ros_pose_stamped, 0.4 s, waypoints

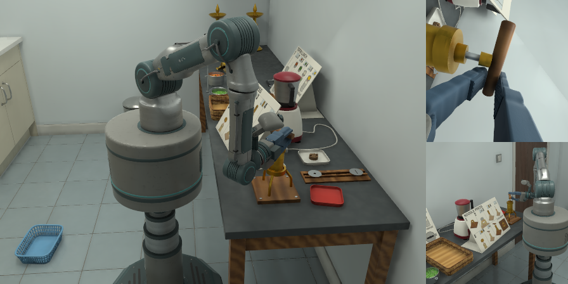R 430 -193 246, 78 61 14, -10 -10 99, 18. Base. Camera -17 -1344 825, 15 88 -45, 98 -17 -1
pose: {position: {x: 0.4300, y: -0.1927, z: 0.2461}, orientation: {x: 0.294, y: 0.586, z: 0.680, w: 0.327}}
gripper: {position: 0.0182}
base: {forward: 0.0000, left: 0.0000, turn_left: 0.000}

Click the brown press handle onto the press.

pose: {position: {x: 0.4296, y: -0.1920, z: 0.2447}, orientation: {x: 0.294, y: 0.584, z: 0.682, w: 0.327}}
gripper: {position: 0.0343}
base: {forward: -0.0001, left: 0.0002, turn_left: 0.000}
